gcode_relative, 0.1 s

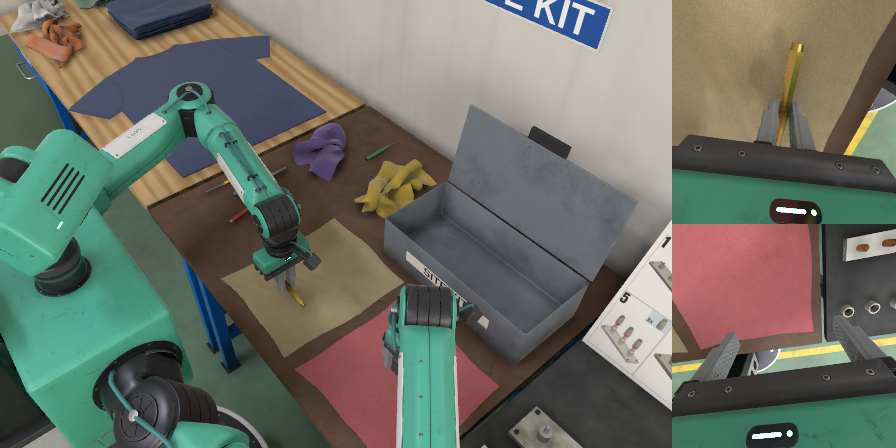R 426 -391 155, 0 0 -100, 0 -100 0, 110. L 427 -3 44, 0 0 -100, -100 1 0, 13. Base. Camera 49 -682 1012, 43 56 -71, 78 -62 -2

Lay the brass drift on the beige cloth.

T2 G91 G1 X-0.3 Y-0.1 Z-6.1 A0.0 B0.0 C0.0 S6.2
